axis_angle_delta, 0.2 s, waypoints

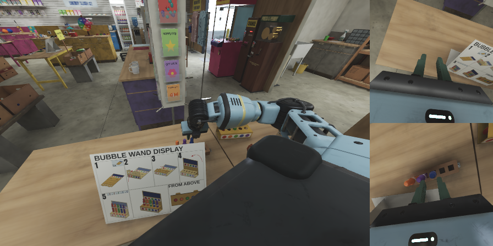R 456 -306 182, 29 -12 -95, -39 -92 0, 28. L 429 318 359, 59 -16 -79, -26 -97 1, 27. Base. Head -33 41. Camera 124 -46 638, 63 -41 -66, -55 -84 0

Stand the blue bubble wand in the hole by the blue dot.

right position: 1.3 -0.8 -1.8
left position: 0.0 0.0 0.0
base: 0.0 0.0 0.0
